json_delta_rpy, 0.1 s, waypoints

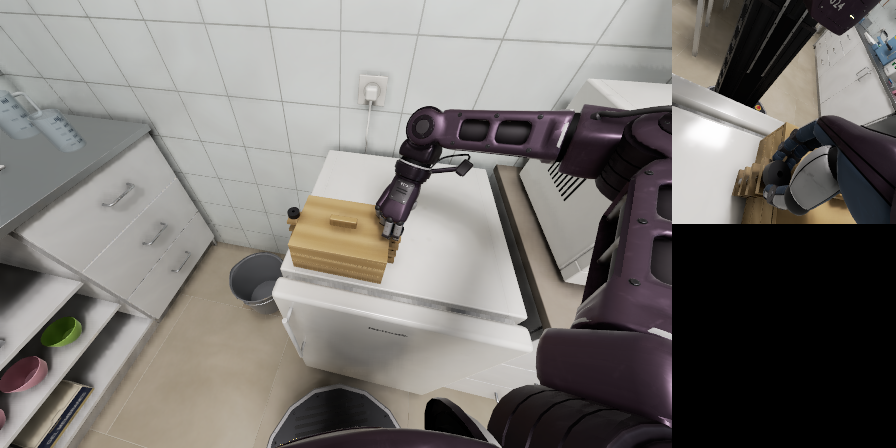R 424 -197 113, 11 -11 -99, -70 70 -15, 21, tips 12 21 104, 20 56 105, 5 55 105, -8 33 52, -18 33 48. Base. Camera 127 -15 514, 63 -11 -77, -17 -99 0

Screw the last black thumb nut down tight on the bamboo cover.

{"arm": {"position": {"x": 0.3, "y": 1.7, "z": 0.3}, "rotation": {"roll": 0.1, "pitch": 0.0, "yaw": -36.8}, "grip": 0.08, "thumb": {"thumb_x": 1.3, "thumb_y": 14.2, "thumb_z": -3.4}, "index": {"index_x": -1.5, "index_y": -7.5, "index_z": -2.0}, "middle": {"middle_x": -0.2, "middle_y": -6.6, "middle_z": -2.3}, "ring": {"ring_x": 0.0, "ring_y": 0.0, "ring_z": -2.0}, "little": {"little_x": 0.8, "little_y": 0.0, "little_z": -1.1}}, "base": {"forward": 0.2, "left": 0.0, "turn_left": 0.0}}
